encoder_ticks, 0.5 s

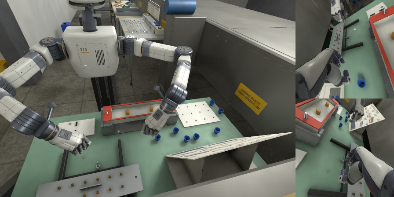R joints 77 33 -75 79 100 -66 -37, 607 -81 109, -1 0 -100, 21 98 0, 14, tips 17 25 107, 17 65 108, 6 43 74, -10 40 66, -21 39 59. L joints 92 56 -96 87 115 -56 -42, 590 244 117, -1 0 -100, -41 91 1, 14, tips 17 -26 106, 17 -67 107, 6 -44 73, -10 -40 66, -21 -39 59. Torso joints 633. Base. Camera 990 97 690, -73 21 -65, 24 97 5
2927,2425,1200,2952,3184,1297,1624,14,17,25,107,17,65,108,6,43,74,-10,40,66,-21,39,59,3092,2680,955,3039,3358,1406,1566,14,17,-26,106,17,-67,107,6,-44,73,-10,-40,66,-21,-39,59,633,0,0,2048

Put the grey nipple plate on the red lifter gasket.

2933,2323,1240,2583,3207,1258,1416,10,18,29,106,18,63,107,6,43,75,-10,40,66,-21,39,59,3083,2450,926,2836,3272,1504,1776,1,18,-32,104,19,-59,105,6,-44,73,-10,-40,64,-22,-39,58,633,0,0,2048
